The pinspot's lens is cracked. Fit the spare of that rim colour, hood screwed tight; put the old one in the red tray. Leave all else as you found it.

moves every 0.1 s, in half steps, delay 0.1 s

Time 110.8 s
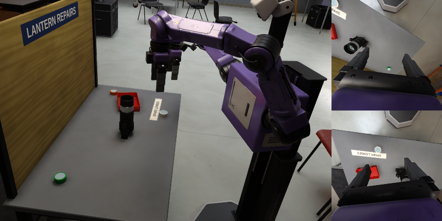C529 R517628571500600500520500402094e560598639 L500608495500600499519499402094e573559456

hold
R494500495500506500500
R484500488500514500500
R460500472500526500500
R434500455500538500500
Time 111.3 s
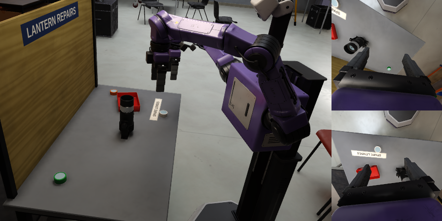C529 R515628571500600500516500401094e559597638 L500608495500600499519499402094e573559456

R410500438500546500500
R394502426500550500500e429438419
R384502420501552502500e423444406
R379504418499552502500e423454398
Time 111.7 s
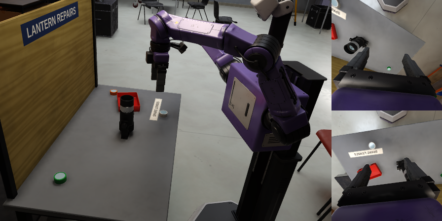C529 R502628561501600500491501400094e552588630 L500608495500600499519499402094e573559456

R378506416499554502500e427462391
R378510416499554502500e429472384
R383518418499554502500e433486384
R394528426499552502500e441498390
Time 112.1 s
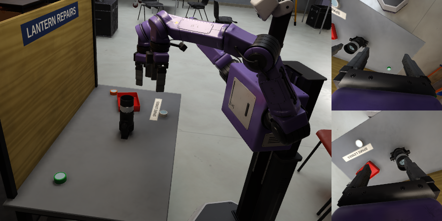C529 R482629549501600500463501407094e539581613 L499608495500600499519499402094e573559456

R415534440499548502500e454506410
R439536458499540502500e468510437
R463532476499530502500e481508464
R482526489e489508485
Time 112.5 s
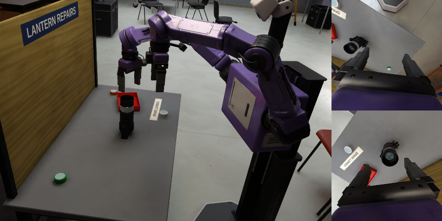C529 R469634540501600500441501419094e531581597 L499608495500600499519499402094e573559456

R492516494e494506495
R498510499501502502500
R499506498
hold
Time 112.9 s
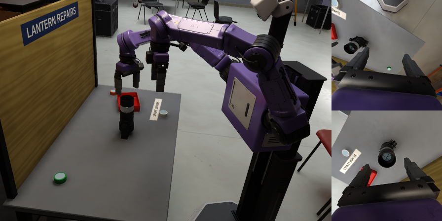C529 R468637539500600500437500422094e530582595 L499608495500600499519499402094e573559456

hold
hold
R498514501500516500486
R498530501500532500500
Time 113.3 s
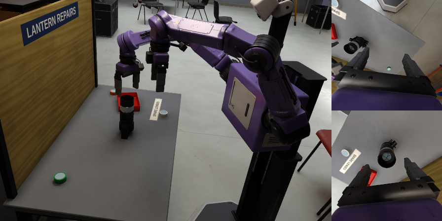C529 R468637539500600500437500423091e530582595 L499608495500600499519499402094e573559456

R498558501500546500500
R498578501500552500500e490516503
R500578500500552500500
R501564502500556500500
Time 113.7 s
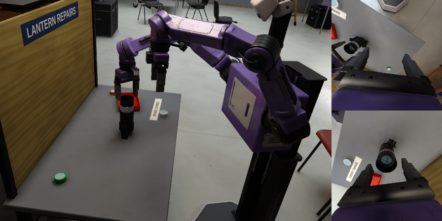C529 R467646539500600500420500440080e529583595 L500608495500600499519499402094e573559456

R500538500500580500500
R502520499500600500500e508480485
R500506500500584500500
R500500500498552501500
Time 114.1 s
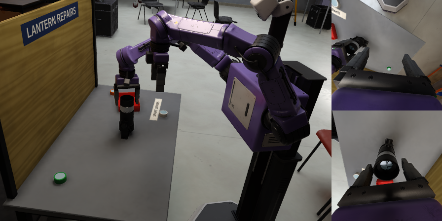C529 R467653539500600500402500479080e529583594 L499608495500600499519499402094e573559456

hold
R500500500500506500475
R500500500
hold
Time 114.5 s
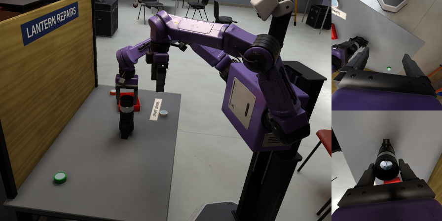C529 R467653539500600500400500494065e529582593 L499608495500600499519499402094e573559456

R498500499501500502500
hold
hold
R498500499501500502490
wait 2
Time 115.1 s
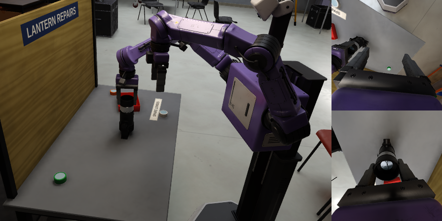C529 R467653539501600500400501494061e529582593 L500608495500600499519499402094e573559456

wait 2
R500500500501454502500
R500500500501408502500e491524519
R500498500501368502500
R500498500500352500500e485542527
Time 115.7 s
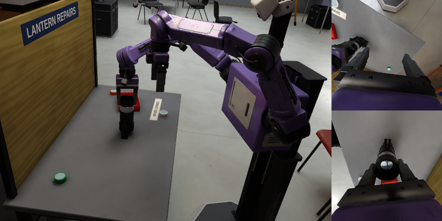C529 R467653539501600500401501485061e529583594 L500608495500600499519499402094e573559456

R500498500498350501500
R500498500498350501500e486544523
R500498500498350501500
R500498500498350501500e487544519
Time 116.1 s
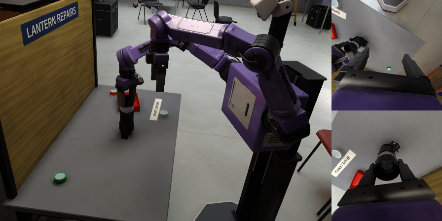C529 R467653539500600501449501414061e527589597 L499608495500600499519499402094e573559456

R500498500498350501500
R501498502498348501500e488542516
R499498502498348501500
R499498502500348500500e491542511
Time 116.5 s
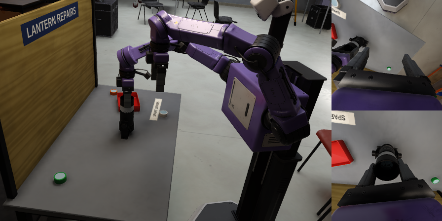C529 R467653539500600501519501402061e525595600 L499608495500600499519499402094e573559456

R499498502499350498500
R499498502499350498500e492542507
R499498502499350498500
R499498502499350498500
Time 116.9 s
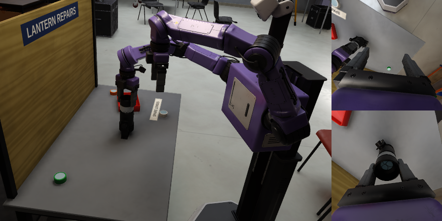C529 R467653539500600500590501457061e523601601 L500608495500600499519499402094e573559456

R499498502499350498500e492538500
R498498501499350498500
R498498501500348500500e491542497
R498498501500348500500
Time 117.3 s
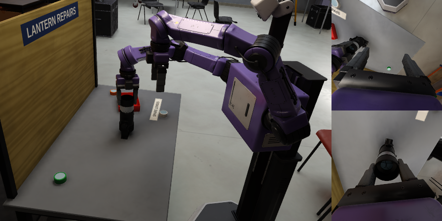C529 R467653539499600500593501536061e522607602 L500608495500600499519499402094e573559456

R498498501500348500500e495536497
R498498501502350499500e493540492
R498498501502350499500
R498498501502350499500
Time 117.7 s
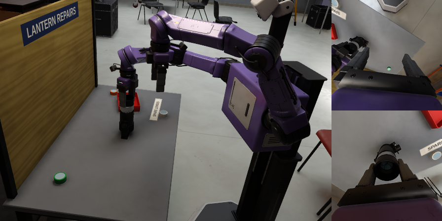C529 R468653539500600500536501593061e521613602 L500608495500600499519499402094e573559456

R498498501500348500500e495536491
R498498501500348500500
R498498501500348500500e495540485
R498498501501356502500e497528490
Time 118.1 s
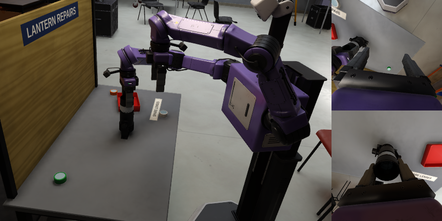C529 R468652539500600499456501590061e521619600 L500608495500600499519499402094e573559456

R498498501501396502500
R498500501501440502500
hold
hold
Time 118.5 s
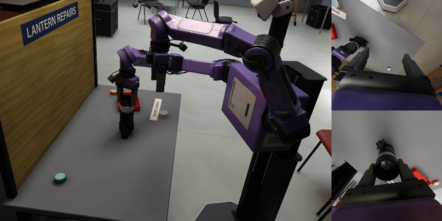C529 R468652539500600500411501546061e520623599 L500608495500600499519499402094e573559456

hold
hold
R498500501501506502513
R498500501501518502500
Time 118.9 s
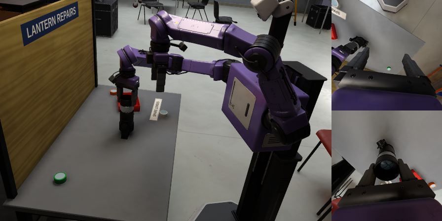C529 R468652539501600500410501543061e520623599 L500608495500600499519499402094e573559456

R499500498500558500500
R501500498500598500500
R501498498500630500500e503462510
R500498500500644500500
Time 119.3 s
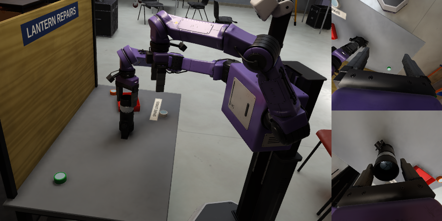C529 R467653539500600500423500563074e520621600 L499608495500600499519499402094e573559456

R500500500500650500500e504466507
R500500500500652500500
R500500500500652500500
R500498500500652500500e506460505
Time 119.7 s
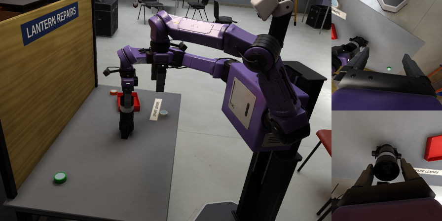C529 R467652539500600500481500598074e521615601 L500608495500600499519499402094e573559456

R500498500500652500500
R500498500500652500500e507464502
R500500500500652500500
R500500500500652500500e506468498
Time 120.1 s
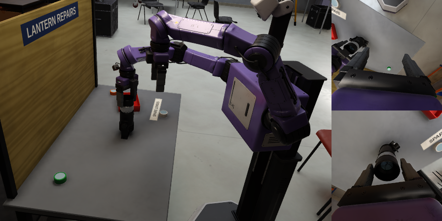C529 R467652539500600500568500573074e522608602 L500608495500600499519499402094e573558456

R500498500500652500500
R500498500500652500500
R500498500500652500500e509462495
R502500499500652500500
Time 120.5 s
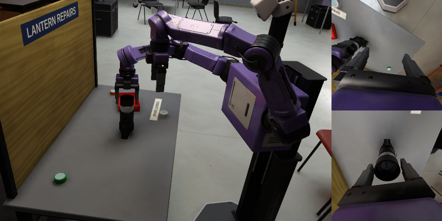C529 R467652539500600500600500499074e523602601 L499608495500600499519499402094e573559456

R500500500500652500500e508466493
R500500500500652500500
R501500502500652500500e510464491
R500500500500652500500
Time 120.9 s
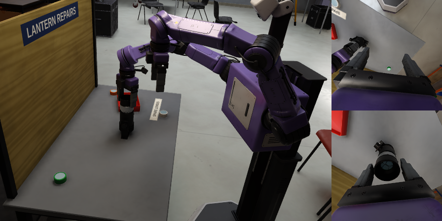C529 R467652539500600500567500426074e525596600 L499608495500600499519499402094e573559456

R500498500500652500500e512462486
R500498500500652500500
R500498500500652500500e514462483
R500500500500652500500
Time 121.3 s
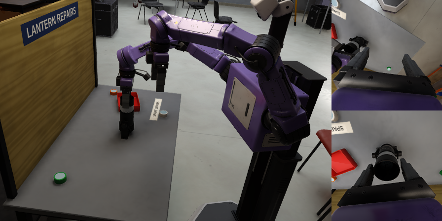C529 R467653539500600500490500401074e526590598 L499608495500600499519499402094e573559456

R500500500500652500500e514462479
R500500500500650500500
R500498500500640500500e516464476
R500498500500624500481
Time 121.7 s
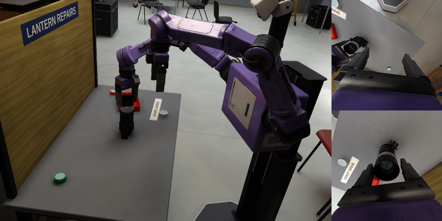C529 R467653539500600500420501440074e528584594 L499608495500600499519499402094e573559456

R501498502500582500500
R500498500501534502500
R500498500501468502500e497510511
R500498500501412502500
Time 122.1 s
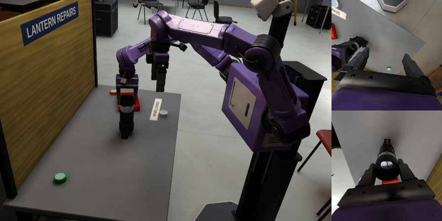C529 R467653539501600500401501489062e530579591 L500608495500600499519499402094e573559456

R500498500498374501490
R500498500498358501500e484540530
R500498500498352501500
R500498500498350501500e483544528
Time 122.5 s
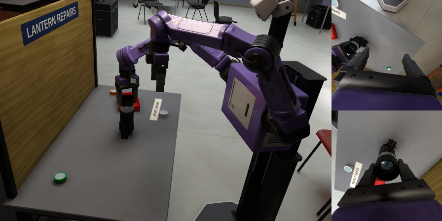C529 R467653539500600501421501439061e529583594 L499608495500600499519499402094e573559456

R500498500498350501500
R500498500498350501500e486544521
R500498500498350501500
R500498500498350499500e486546517
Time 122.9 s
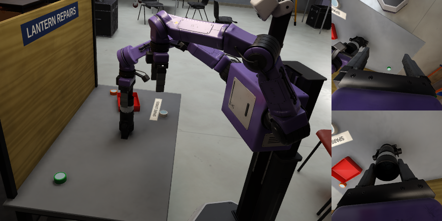C529 R467652539500600501491501400061e526590598 L499608495500600499519499402094e573559456

R500498500499350498500
R500498500499350498500
R500498500499350498500e490540509
R500498500499350498500
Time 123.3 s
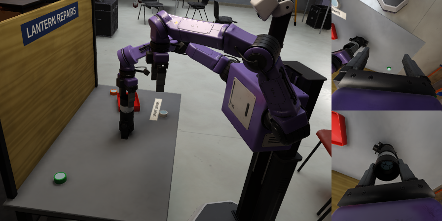C529 R467652539499600500567501426061e525596600 L499608495500600499519499402094e573559456

R500498500499350498500e489542505
R501498502499352498500
R499498502499350498500e493538504
R499498502502350499500
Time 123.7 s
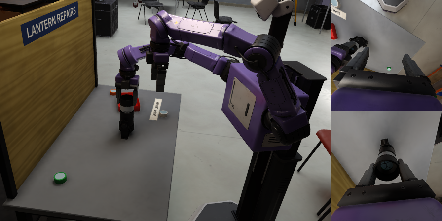C529 R467652539499600500600501498061e523602602 L500608495500600499519499402094e573559456

R499498502502350499500e491540497
R499498502502350499500
R498498501502350499500
R498498501502350499500e494534494
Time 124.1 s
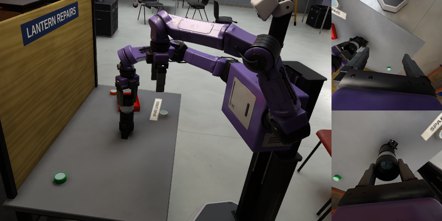C529 R468652539500600499570501572061e522609602 L500608495500600499519499402094e573559456

R498498501502350499500
R498498501502350499500e493540490 L500500500
R498498501501350502500
R498498501501350502500
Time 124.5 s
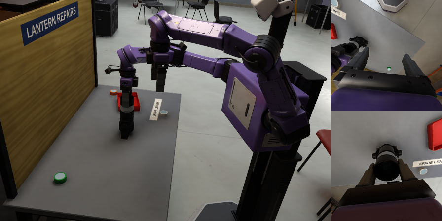C529 R468652539500600499495501600061e521614601 L500608495500600499519499402094e573559456

R498498501501350502500e497540489
R498498501501358502500
R498498501501396502500
R498498501501440502500
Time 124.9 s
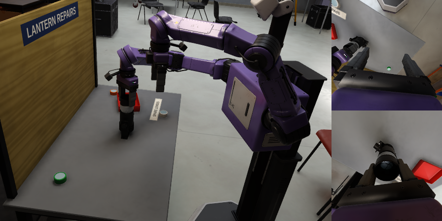C529 R468652539501600500424501565061e520620600 L500608495500600499519499402094e573558456

hold
hold
hold
hold
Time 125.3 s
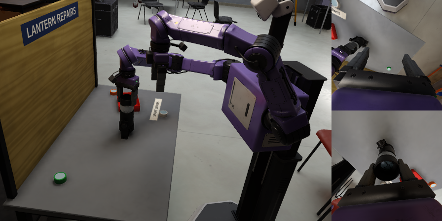C529 R468652539501600500410501543061e520622599 L500608495500600499519499402094e573559456

R500500500500500500500
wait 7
R500500500500502500513
R500500500500506500500
R498498501501518502500
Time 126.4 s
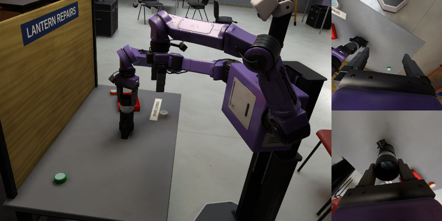C529 R468652539501600500410501543064e520622599 L500608495500600499519499402094e573559456

R499498498501556502500
R499498498501598502500e502476506
R501500498500630500500
R502500499500646500500
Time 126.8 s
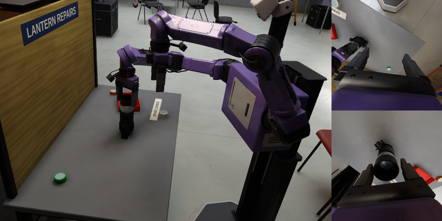C529 R467652539500600500422500563074e520620600 L499608495500600499519499402094e573559456

R500500500500650500500e504462507
R501500502500652500500
R500500500500652500500
R500500500500652500500e509464508
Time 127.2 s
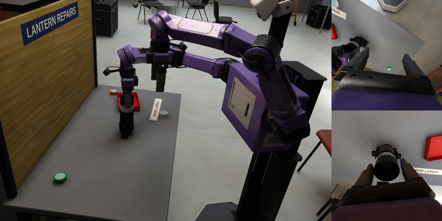C529 R467652539500600500492500600074e521614601 L500608495500600499519499402094e573559456

R500498500500652500500
R500498500500652500500e507466502
R500498500500652500500
R500500500500652500500e508464500
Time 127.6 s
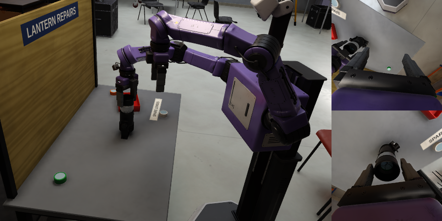C529 R467652539500600500568500573074e522607602 L500608495500600499519499402094e573559456

R500500500500652500500
R500500500500652500500e507466496
R502498499500652500500
R500498500500652500500e509466495
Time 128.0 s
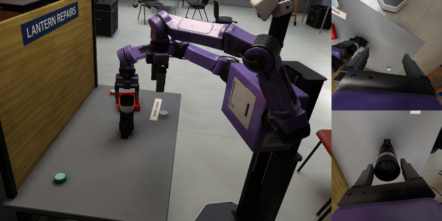C529 R467652539500600500600500499074e523601601 L500608495500600499519499402094e573559456

R500498500500652500500
R500500500500652500500
R500500500500652500500e511462488
R500500500500652500500
